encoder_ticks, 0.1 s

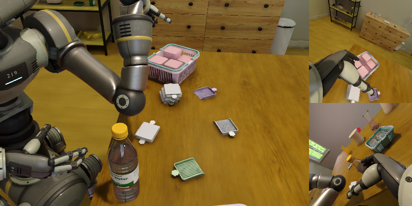R joints 50 35 -11 135 -101 68 -90, 519 -44 240, -22 96 -15, 94 17 -30, 81, tips 13 -10 103, 17 89 104, 3 86 105, -11 88 102, -24 87 86. L joints 89 -2 32 135 87 102 -117, 381 487 318, 48 65 -59, 88 -36 32, 61, tips 13 11 103, 13 -89 104, 5 -37 62, -9 -33 58, -18 -32 51. Torso joints 177. Camera 899 -215 626, -49 62 -61, 79 62 0
2612,2449,1922,3579,901,2821,1019,81,13,-10,103,17,89,104,3,86,105,-11,88,102,-24,87,86,3063,2026,2409,3589,3035,3205,715,61,13,11,103,13,-89,104,5,-37,62,-9,-33,58,-18,-32,51,177

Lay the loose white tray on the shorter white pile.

2612,2449,1923,3579,901,2821,1019,63,13,-10,103,14,89,104,4,39,73,-9,34,75,-19,42,83,3063,2026,2409,3589,3034,3205,714,61,13,10,103,13,-89,104,5,-36,63,-9,-33,56,-18,-33,50,177
